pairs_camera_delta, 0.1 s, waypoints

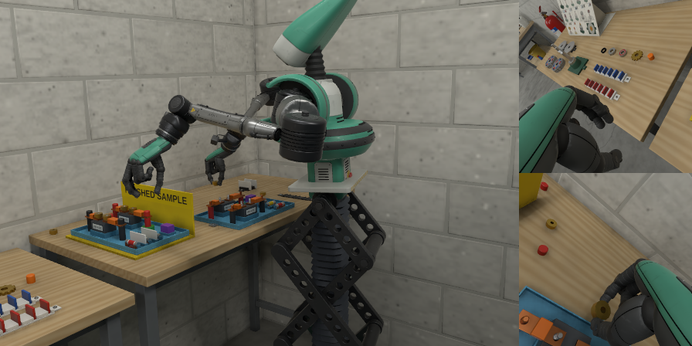R -159 30 1764, 2 98 21, -79 -12 61, 11, tips 15 27 124, 15 63 125, 6 45 63, -10 42 56, -22 42 51. L -282 43 1213, 3 98 20, 92 -11 37, 36, tips 15 -21 125, 23 -72 126, 7 -72 126, -10 -40 66, -22 -39 59. Base. Camera 502, -3 -98 -20

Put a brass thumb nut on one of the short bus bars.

R: position x=+17 y=+25 z=-36 rotation rx=-0.2 ry=-0.5 rz=-0.3 grip=-11 thumb thumb_x=+1 thumb_y=+12 thumb_z=-3 index index_x=+2 index_y=-11 index_z=-3 middle middle_x=+0 middle_y=+0 middle_z=+0 ring ring_x=+0 ring_y=-1 ring_z=+1 little little_x=+1 little_y=+0 little_z=+0 | L: position x=+0 y=+0 z=+0 grip=+1 thumb thumb_x=+0 thumb_y=+0 thumb_z=+0 index index_x=+0 index_y=+0 index_z=+0 middle middle_x=+0 middle_y=+0 middle_z=+0 ring ring_x=+0 ring_y=+0 ring_z=-1 little little_x=+0 little_y=+0 little_z=+0 | base forward=+0 left=+0 turn_left=+0.0
